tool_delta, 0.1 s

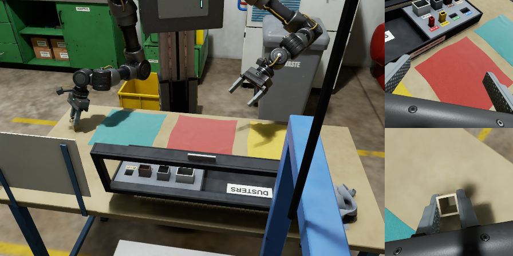R -530 836 1178, -32 91 -27, -65 0 76, 24. L 191 664 1105, -70 57 -43, -52 0 85, 110. Base. Camera 884, 0 60 80, 100 0 0

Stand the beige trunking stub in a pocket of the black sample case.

R506500494500500500496 L500500500 B500500500
